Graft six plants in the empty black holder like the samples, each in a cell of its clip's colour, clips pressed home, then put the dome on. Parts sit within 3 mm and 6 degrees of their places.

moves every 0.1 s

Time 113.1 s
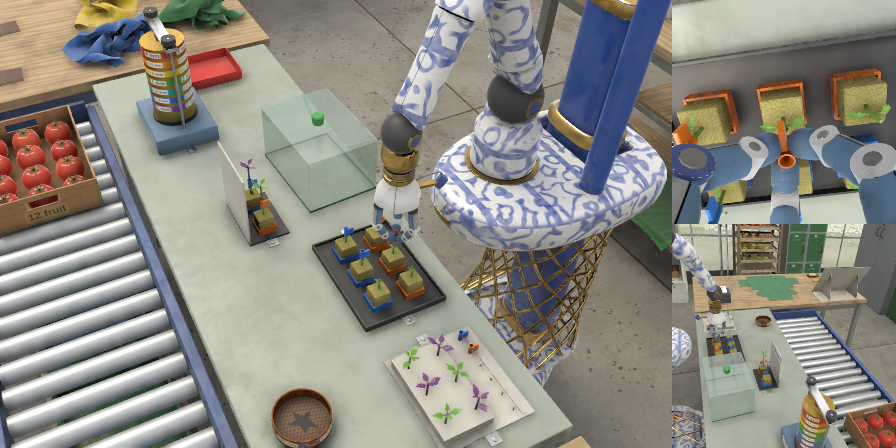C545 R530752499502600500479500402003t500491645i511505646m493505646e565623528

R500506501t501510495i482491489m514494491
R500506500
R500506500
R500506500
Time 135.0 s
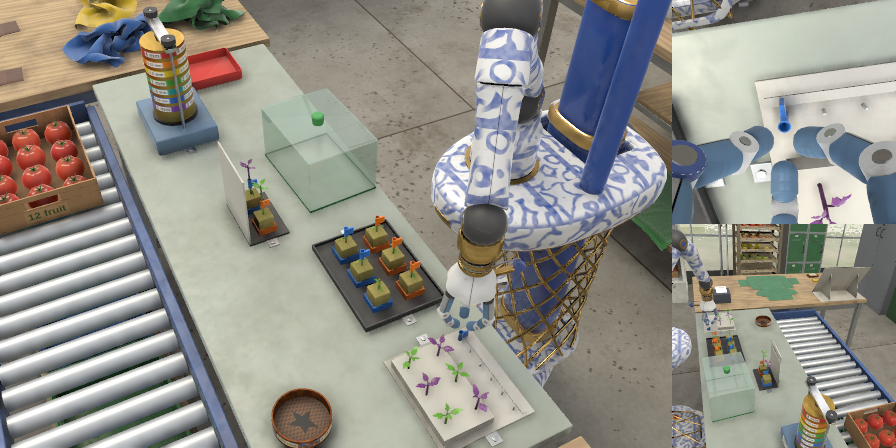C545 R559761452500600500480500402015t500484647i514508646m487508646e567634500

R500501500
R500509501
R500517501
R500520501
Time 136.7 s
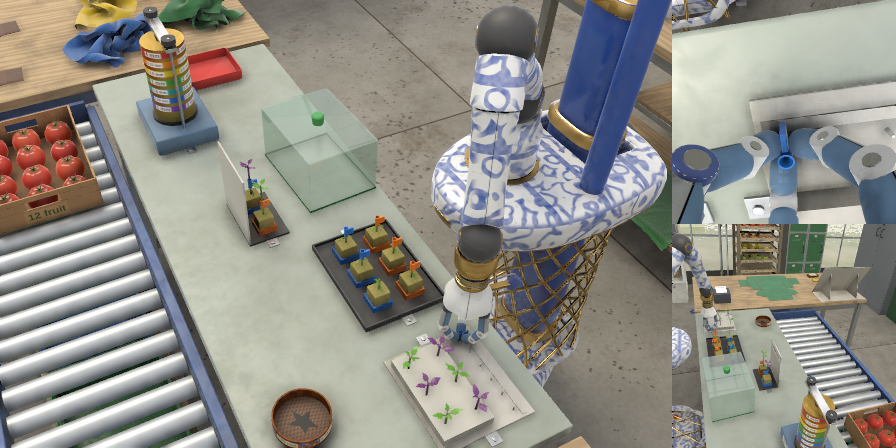C545 R559772453500600500480500402006t500490647i510506647m490505647e566640494

Rt500511493i486492490m515492489
Rt500512493i484491490m516492490
hold
hold
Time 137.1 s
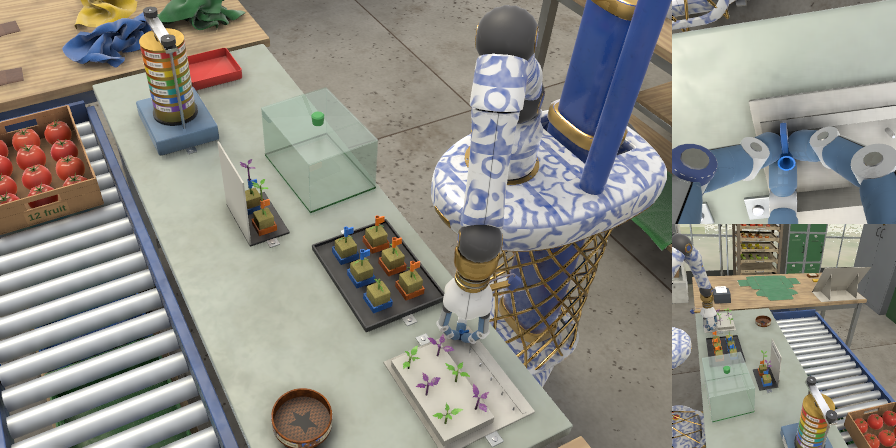C545 R559772453500600500480500402003t500491645i510506646m492504645e566640493

R500493500
R500485500
R498478501
R493474503
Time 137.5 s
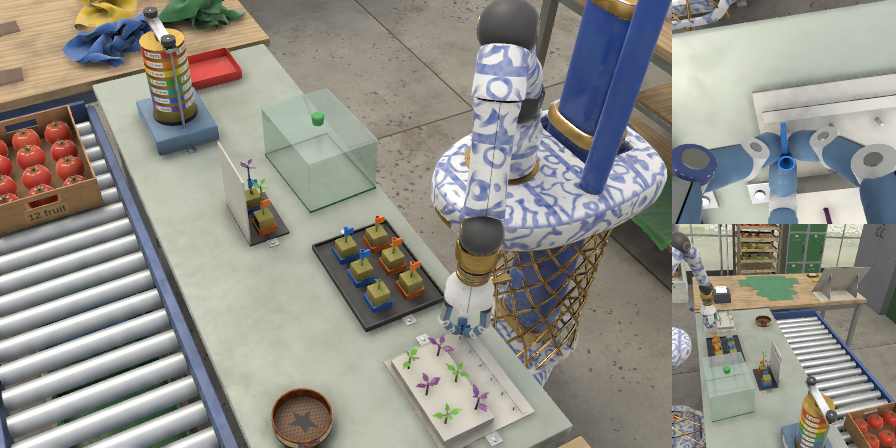C545 R558766453500600500480500402003t500491645i510506646m492504645e566637497

R484470509
R476467514
R468471518
R463477521i485491490m515494491
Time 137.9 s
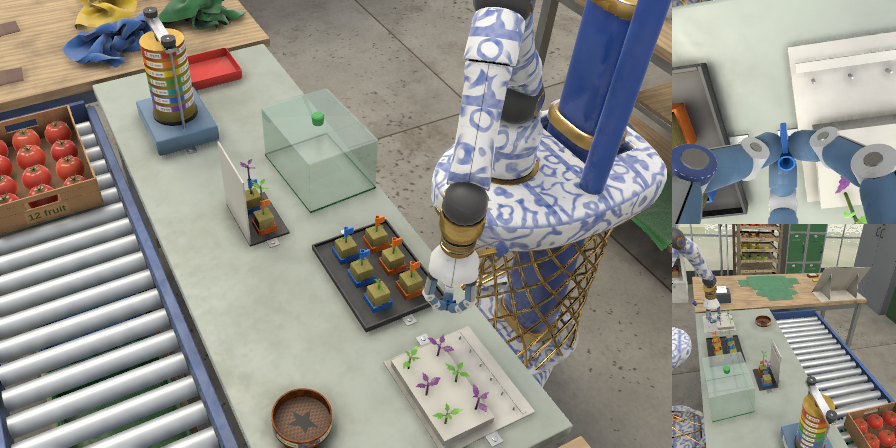C545 R549754458500600500480499402003t500491645i510506646m492504645e565630509

R460484523
R459489523
R458494524
R459498523
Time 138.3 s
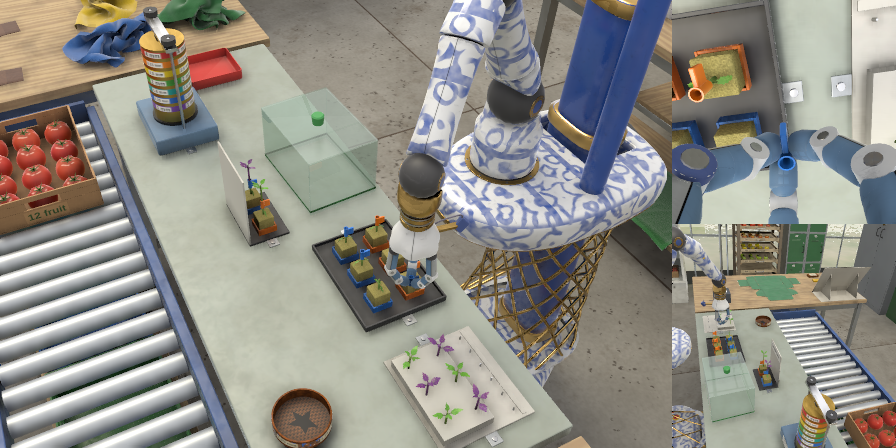C545 R532749468500600500480500402003t500491645i510505646m492504645e560628517

R464503520
R473506515
R486505509
R495501503
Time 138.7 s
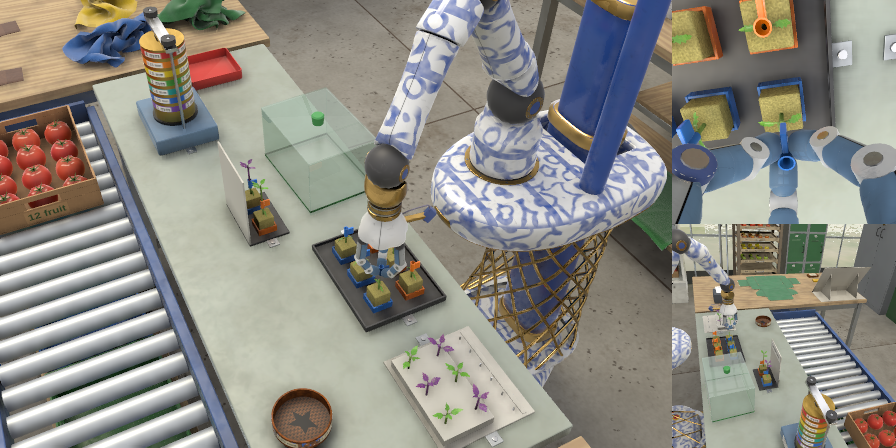C545 R521750475500600500480500402003t500491645i510505646m492504645e555630519

hold
hold
R500501500
R501503501500499499500
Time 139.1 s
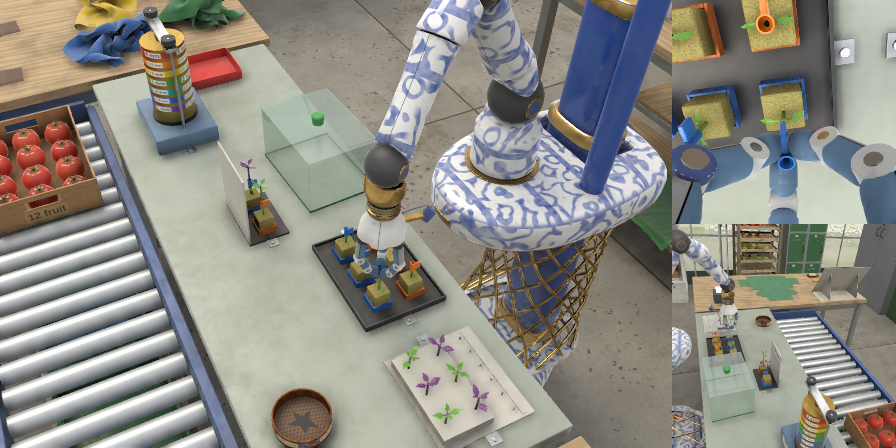C545 R520750475500600500480500402003t500491645i510505646m492504645e555630519

R501504501500498498500
R500505501500499498500
R500506501
R501506500i485490490m515495492
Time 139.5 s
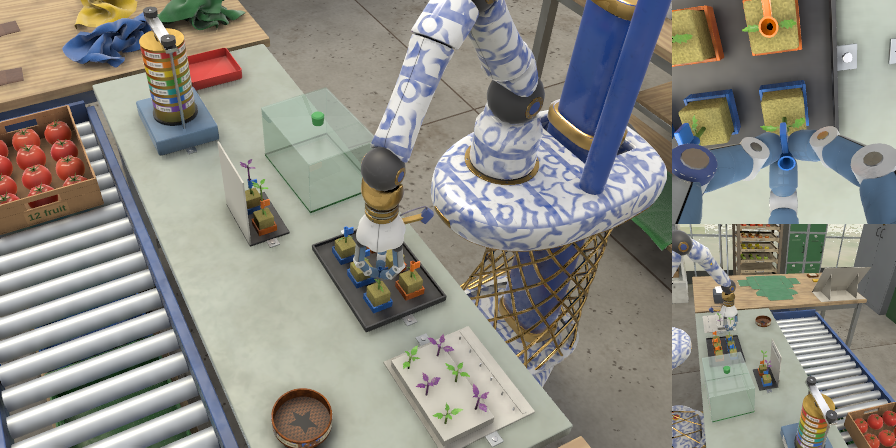C545 R521752475502600500481500402003t500491645i510505646m492504645e553631518

R501506500
R500505500
R499505500
R500506500
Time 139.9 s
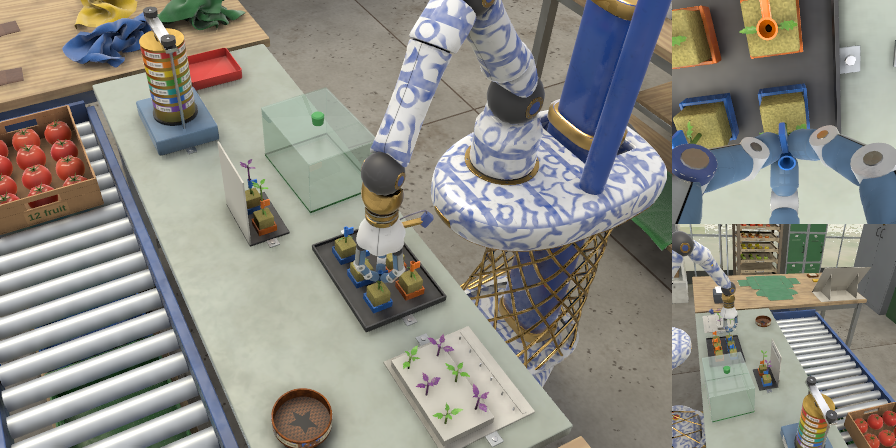C545 R521755475502600500481500402003t500491645i510505646m492505646e552632517

R500505500
R500504500
R500503500
R500504500
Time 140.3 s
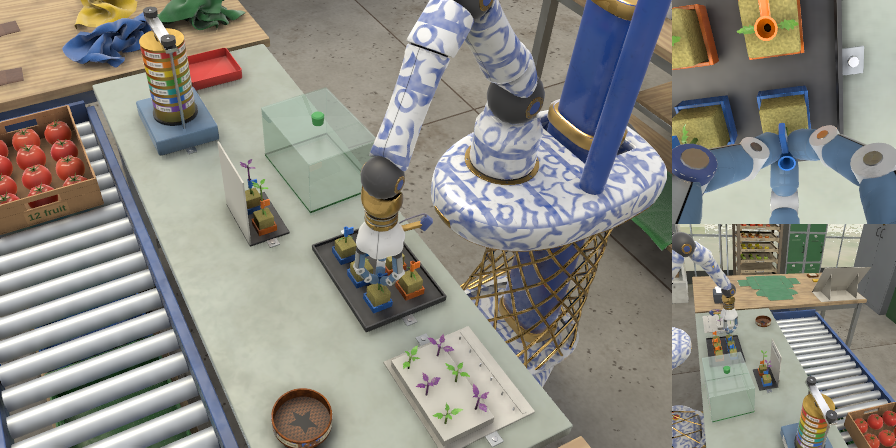C545 R521757475502600500481500402003t500491645i510505646m492505646e551633516

R500505500
R501507500t501510495i484492490
R501508500
R501509501
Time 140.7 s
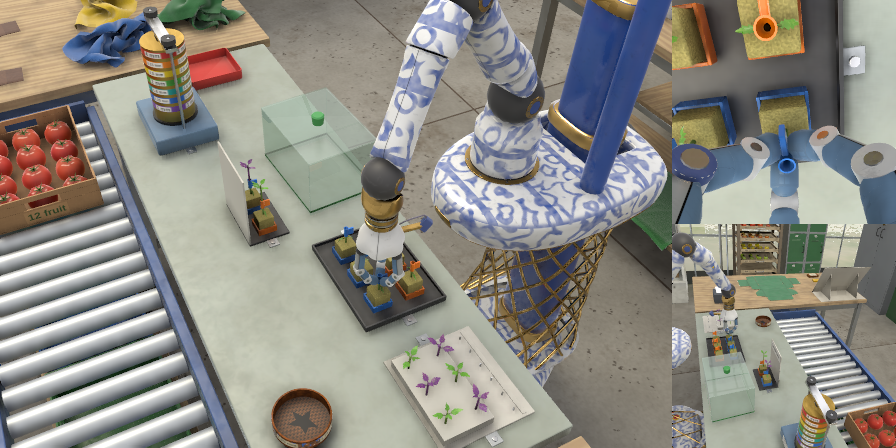C545 R520758475502600500481500402003t500491645i510505645m492505645e551633516

R500500500
hold
hold
hold
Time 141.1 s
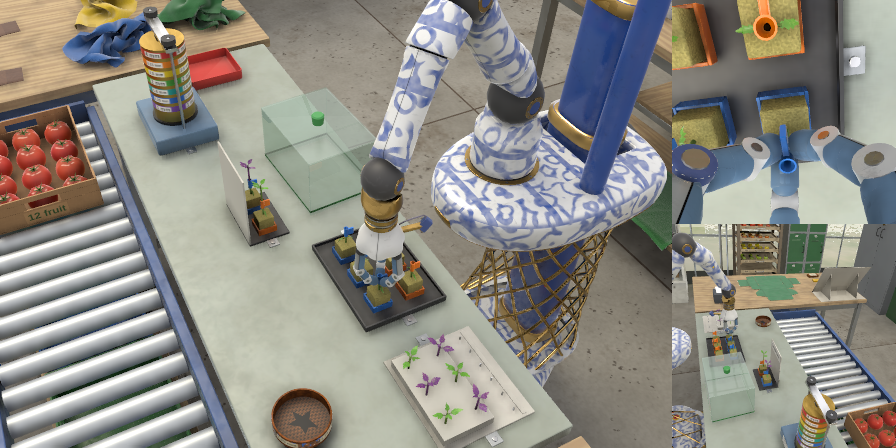C545 R520757475502600500481500402003t500492645i510505646m492505646e551633516

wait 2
R501498500t501508496i486493492m512494493
R501496500t500503498i494497497m505498497
R500496500t500499500i500500499m500501500
R500497500t500499500i501500500m499501500
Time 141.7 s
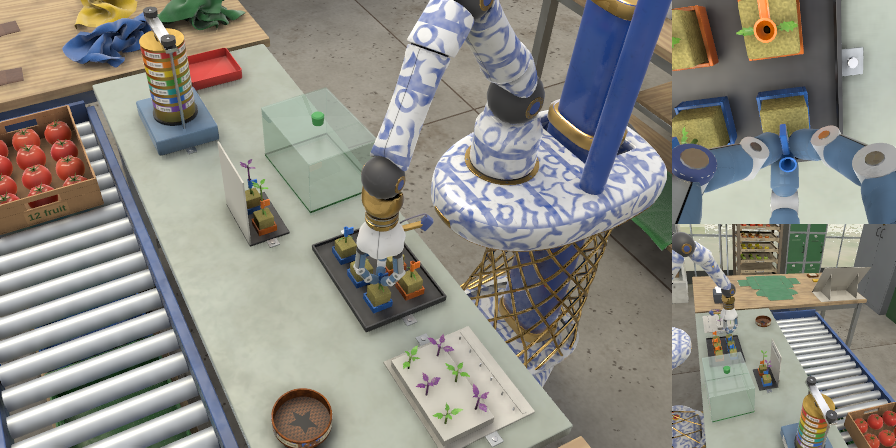C545 R521756475502600500481500402005t500491645i511506646m491506646e551632516

Rt500498500i501501500m499501500
Rt500498500i501501500m498501500
Rt500497500i502501500m498501500
hold
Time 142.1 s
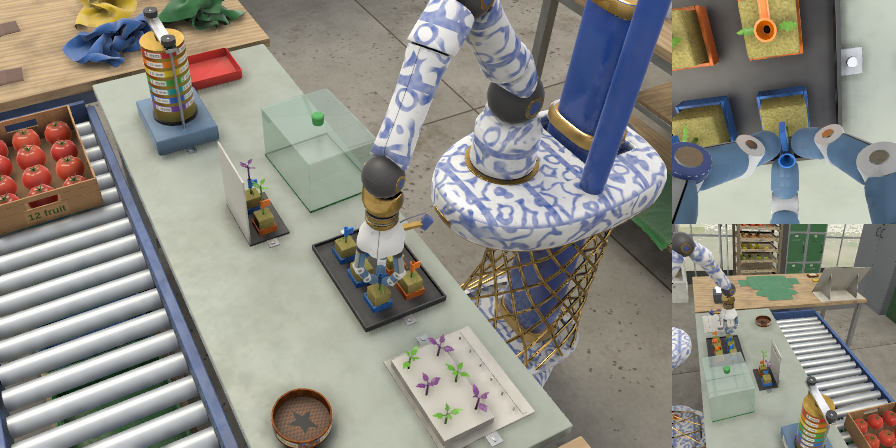C545 R521756475502600500481500402010t500488646i513507646m489507646e551632517

Ri500500499
hold
R500498500t500499500i499500500m499501500
R500491500t500498501i501501501m498501500
